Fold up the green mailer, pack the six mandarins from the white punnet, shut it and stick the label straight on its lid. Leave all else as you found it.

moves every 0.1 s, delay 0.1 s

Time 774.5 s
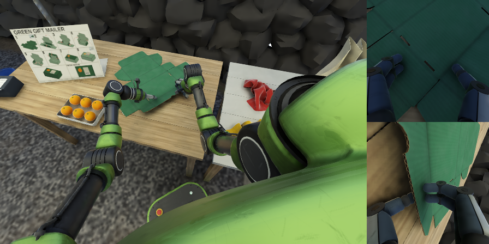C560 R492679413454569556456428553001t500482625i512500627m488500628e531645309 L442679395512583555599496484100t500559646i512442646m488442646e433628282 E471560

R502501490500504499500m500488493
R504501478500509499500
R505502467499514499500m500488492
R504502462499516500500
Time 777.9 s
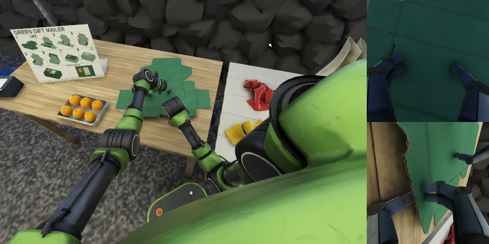C560 R488679369500569573500427569001t500482626i512500629m488500629e538655275 L462680404486591538598508518099t500558645i512442646m488442647e448615294 E471560

hold
Lt500503501
hold
Rt500513492i500488492m500487490 Lt500504501
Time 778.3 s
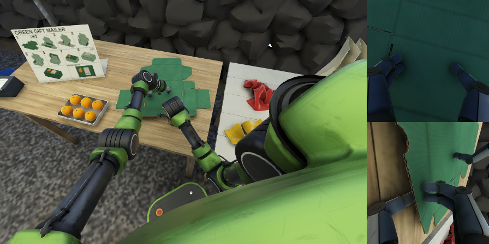C560 R488679369500568573500427568001t500482627i512500629m488500629e537655276 L462680405489591540598504517098t500557645i512442646m488442647e448615295 E471560

R500501500t500506497i500494497m500494496
R500499501500500501500t500499500i500500501m500501500
R500498502t500498500i500502500m500502500 Lt500505500
R500497503501500501500t500497500i500503500m500503500
R500496504502501501500t500497500i500505500m500505501 Lt500505500
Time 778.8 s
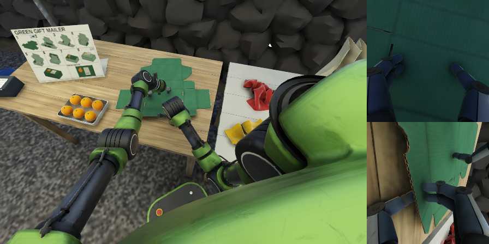C560 R488679370499568573501427568005t500479627i512501629m488501629e538655276 L462680405489591540598504517098t500558645i512442646m488442647e448615295 E471560

R500496505502500502500t500490501i500516501m500516501 Lt500505500
R500496505502500502500t500479512i500523501m500523501 Lt500506500
R500496505502500502500t500478513i500520501
R501496504502500501500t500484511i500517501m500517501
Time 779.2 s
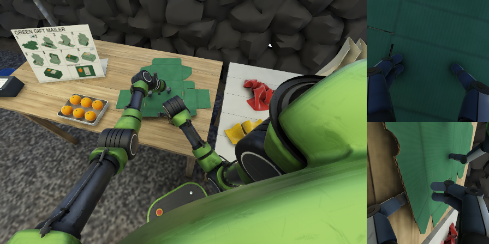C560 R488677371498566575502425566036t500465634i512517630m488517630e538655275 L462680405489591540598504517099t500558645i512442646m488442647e448615295 E471560

R501496504502500501500t500495503 Lt500506500
R501497505503500501500t500497501m500506500
R502495506503500502500 Lt500506500
R502492507503500502500t500499500
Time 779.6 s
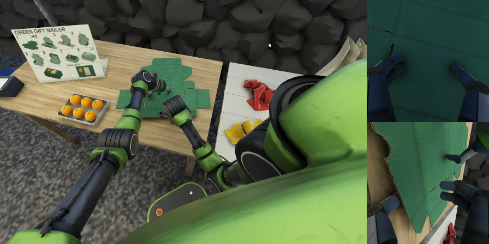C560 R488675372497564577503423564055t500458640i512529631m488530631e538655275 L462680405489591540598504517099t500558646i512442646m488442647e448615295 E471560

R503489507503500502500t500503497i500501500
R503487510504500501500t500505496
R504486513504500501500t500507496
R504486517503500501500t500507497
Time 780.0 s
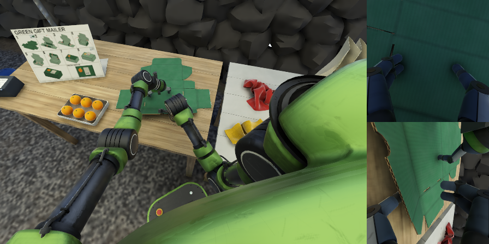C560 R489671374496560580505421561057t500457638i512530631m488530631e538655275 L462680405489591540598504518101t500560646i512442646m488442646e448615295 E471560

R505487519502500501500t500508498
R503490516502500501500 Lt500502500
R502494510t500509499
Rt500510499 Lt500499500m500499500
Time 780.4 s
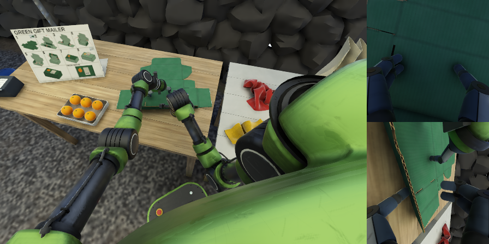C560 R490667379495558581505419558057t500457636i512530631m488530631e536655278 L462680405488591540598505519104t500563645i512442646m488442646e448614295 E471560

Rt500511499 Lt500499501
Rt500512499 Lt500498501
Lt500497501
R501499502t500511498 Lt500497501
